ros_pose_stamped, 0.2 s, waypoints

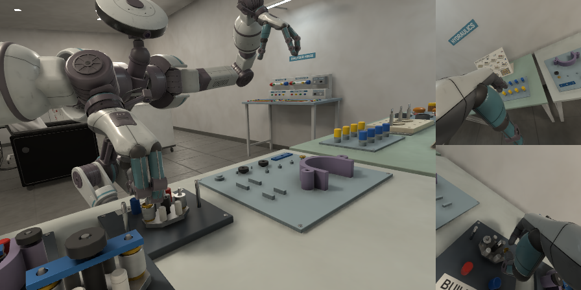R 598 -408 54, 6 -3 -100, 94 -33 7, 8, tips 24 38 133, 26 78 136, 9 54 92. L 539 380 347, 0 0 -100, -100 0 0, 119, tips 22 14 152, 30 -130 154, 6 -130 154. Camera 941 -677 241, -55 80 -23, 83 55 -7
right_pose: {position: {x: 0.5977, y: -0.4085, z: 0.0545}, orientation: {x: 0.815, y: 0.579, z: 0.016, w: 0.029}}
right_gripper: {position: 0.0080}
right_thumb: {thumb_x: 0.0239, thumb_y: 0.0377, thumb_z: 0.1333}
right_index: {index_x: 0.0261, index_y: 0.0780, index_z: 0.1356}
right_middle: {middle_x: 0.0085, middle_y: 0.0543, middle_z: 0.0917}
left_pose: {position: {x: 0.5389, y: 0.3797, z: 0.3472}, orientation: {x: -0.707, y: 0.707, z: 0.000, w: 0.001}}
left_gripper: {position: 0.1190}
left_thumb: {thumb_x: 0.0215, thumb_y: 0.0136, thumb_z: 0.1519}
left_index: {index_x: 0.0299, index_y: -0.1296, index_z: 0.1536}
left_middle: {middle_x: 0.0058, middle_y: -0.1301, middle_z: 0.1545}

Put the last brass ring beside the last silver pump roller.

right_pose: {position: {x: 0.6062, y: -0.3773, z: 0.0703}, orientation: {x: 0.801, y: 0.598, z: 0.014, w: 0.026}}
right_gripper: {position: 0.0075}
right_thumb: {thumb_x: 0.0244, thumb_y: 0.0379, thumb_z: 0.1333}
right_index: {index_x: 0.0258, index_y: 0.0780, index_z: 0.1355}
right_middle: {middle_x: 0.0085, middle_y: 0.0543, middle_z: 0.0927}
left_pose: {position: {x: 0.5389, y: 0.3802, z: 0.3471}, orientation: {x: -0.707, y: 0.707, z: 0.000, w: 0.001}}
